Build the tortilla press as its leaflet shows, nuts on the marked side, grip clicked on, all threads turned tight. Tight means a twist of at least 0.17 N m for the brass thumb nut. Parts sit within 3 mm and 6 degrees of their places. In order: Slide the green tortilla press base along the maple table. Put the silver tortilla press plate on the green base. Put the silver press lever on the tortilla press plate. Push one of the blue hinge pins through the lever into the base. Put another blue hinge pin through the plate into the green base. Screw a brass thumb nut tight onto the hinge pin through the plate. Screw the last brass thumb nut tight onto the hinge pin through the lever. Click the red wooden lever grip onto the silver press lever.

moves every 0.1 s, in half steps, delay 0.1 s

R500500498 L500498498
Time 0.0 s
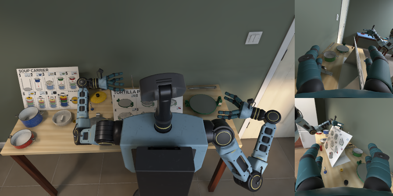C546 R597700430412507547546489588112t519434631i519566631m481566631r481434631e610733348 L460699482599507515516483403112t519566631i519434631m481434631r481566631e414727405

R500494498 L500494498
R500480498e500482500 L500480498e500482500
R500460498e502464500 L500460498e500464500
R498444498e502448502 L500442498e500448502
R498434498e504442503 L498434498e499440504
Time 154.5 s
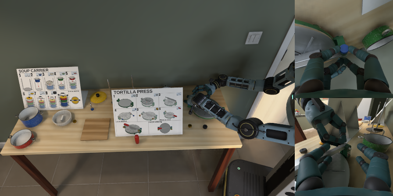C546 R584753501415518450449500586063t519460631i519539632m481540631r481460631e697728494 L569753489495574567409469527015t518516630i519485630m481495631r481504631e620700392

Lt500502500i500498500m500498500r500502500
Lt500504500i500496500m500496500r500504500
L501498496t500507500i500492500m500488500r500513500
Lt500508500i500491500m500486500r500515500
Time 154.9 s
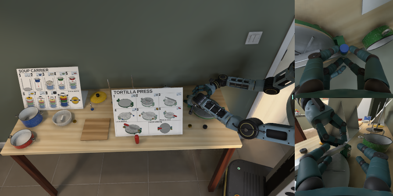C546 R584753501415518450449500586063t519460631i519539632m481540631r481460631e697728494 L569753489494574567409469527022t518520631i519482630m481492631r481508631e620700392

Lt500503500i500495501
Lt500498501i500500501
hold
Lt500497500m500497500
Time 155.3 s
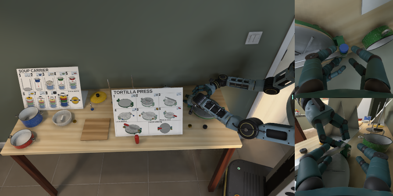C546 R584753501415518450449500586063t519460631i519539632m481540631r481460631e697728494 L569753489494574567409469526031t518524631i519476631m481480631r481521631e619700392

Lm500497500
hold
Lm500496501
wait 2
Lm500496501
L504500497500502500500
L504500499
L504500499500504500500
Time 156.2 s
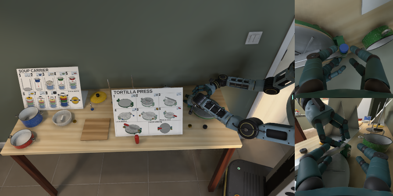C546 R584753501415518450449500586063t519460631i519539632m481540631r481460631e697728494 L569753489495574567409469527028t518522631i519478631m481479631r481522631e619700392

L504500499500504500500m500495501
L504500499500504500500
L504500499
hold
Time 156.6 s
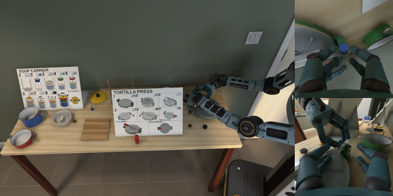C546 R584753501415518450449500586063t519460631i519539632m481540631r481460631e697728494 L569753489496574568409469529028t518522631i519478631m481479631r481522631e619698394

hold
Rr500499500 Lm500494502
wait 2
Lt500495500i500505500m500503501r500494500
Lm500504500
Li500505500m500505500
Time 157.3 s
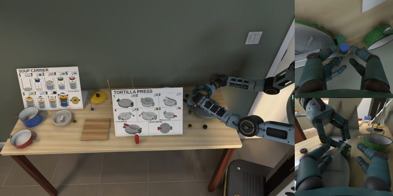C546 R584753501415518450449500586063t519460631i519539632m481540631r481460631e697728494 L570753490497574568409469529026t518521631i519479631m481479631r481521631e619698394

Lt500501500i500505500m500506500r500494500
Lt500501500i500503500m500505500r500494500
Li500500499m500505500r500494500
Li500499500m500505500r500494500
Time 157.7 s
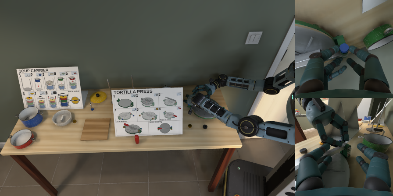C546 R584753501415518450449500586063t519460631i519539632m481540631r481460631e697728494 L570754490497574567409469529020t518519631i519483632m481485631r481514631e620698394

Lm500505500r500494500
Lm500505500r500494500
Lm500505500r500495500
Lm500505500
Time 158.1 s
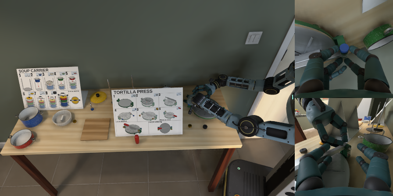C546 R584753501415518450449500586063t519460631i519539632m481540631r481460631e697728494 L570754490497574567409469529021t518519631i519482631m481490631r481507631e620698394

Lt500494498i500509497m500507497r500492496
Lt500483493i500525488m500523486r500476485
Lt500474487i500538477m500535474r500464472
Lt500472485i500540473m500537470r500462468
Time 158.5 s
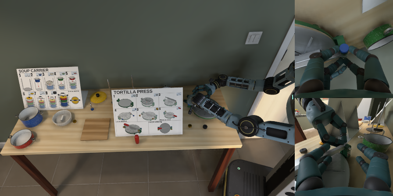C546 R584753501415518450449500586063t519460631i519539632m481540631r481460631e697728494 L570754490497574567409469529016t518517630i519485631m481494631r481504631e620698394

Lt500474486
hold
L504498497
L504498499
